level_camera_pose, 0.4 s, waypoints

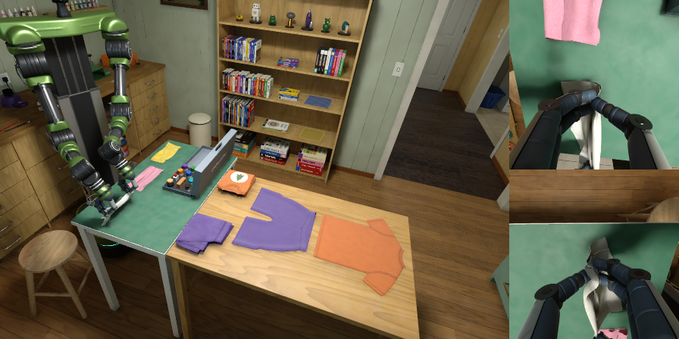R -627 1024 1028, -3 100 1, -97 -3 25, 0, tips 0 -6 142, 12 7 144, -12 6 144. L -578 1024 1187, -3 100 1, 95 3 -32, 0, tips 0 4 141, 12 -6 144, -12 -7 144. Base. Camera 1895, 3 58 81, 100 -6 0
R343756507497600501403497525000t500500500i500500500m500500500 L355756547497600501595503468000t500500500i500500500m500500500 B500500500

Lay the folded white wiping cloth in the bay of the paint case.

R338735512496600501403496525000t500517490i500485493m500486493 L350735552497600501595504468000t500485491i500512494m500513494
